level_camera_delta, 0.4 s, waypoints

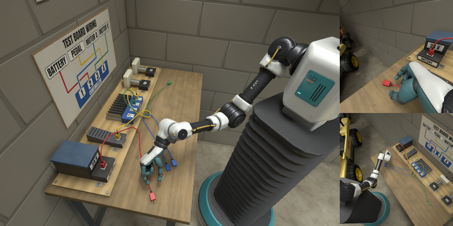R -27 728 375, 20 77 -60, -95 0 -31, 20, tips 15 23 124, 15 71 125, 7 44 74, -10 40 66, -21 39 60. Base. Camera 782, 4 68 73, 100 -6 0

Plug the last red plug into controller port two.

R498503497500500500497t500504499i500496499m500500500r500500500l500500500 B500500500
